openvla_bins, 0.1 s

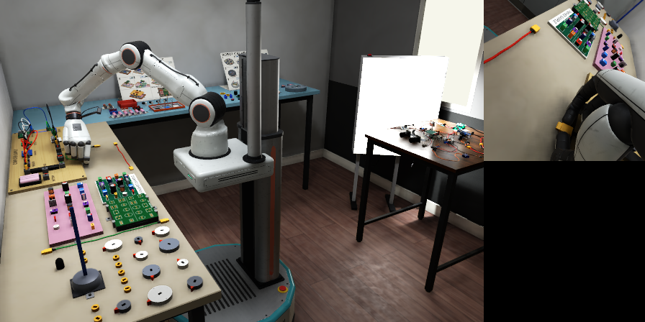R -693 11 1722, -8 93 37, 46 37 -81, 4, tips 24 48 154, 26 83 155, 9 64 89, -14 61 79, -31 59 72. Base. Camera 1516, -2 -92 -39

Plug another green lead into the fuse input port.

128 128 128 137 135 121 5 128 128 128 128 128 128 128 128 128 128 128 128 128 128 128 128 128 128
